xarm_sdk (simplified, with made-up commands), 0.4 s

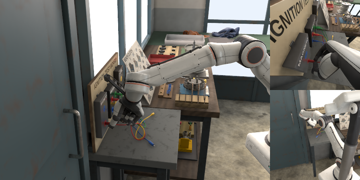R 804 -118 99, 52 -2 -85, -46 -85 -26, 0, tips 22 56 155, 27 76 156, 9 64 89, -14 61 79, -31 60 72. Base. Camera 867 906 724, -14 -90 -41, -99 16 -1
arm.set_servo_cartesian([804.0, -117.7, 98.7, -163.1, -27.0, -36.3])
arm.set_gripper_position(0)
arm.move_thumb(21.6, 55.7, 154.6)
arm.move_index(26.5, 76.4, 155.8)
arm.move_middle(8.9, 64.2, 88.7)
arm.move_ring(-14.1, 61.2, 79.3)
arm.move_little(-31.5, 59.7, 72.2)
base.move(0.0, 0.0, 0.0)

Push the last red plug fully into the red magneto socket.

arm.set_servo_cartesian([801.5, -116.3, 98.3, -163.2, -26.9, -35.8])
arm.move_thumb(25.0, 60.3, 152.0)
arm.move_index(27.3, 71.9, 154.1)
arm.move_middle(8.9, 64.6, 88.2)
arm.move_ring(-14.3, 61.6, 79.0)
arm.move_little(-30.9, 59.6, 72.1)
base.move(0.4, -0.1, 0.0)
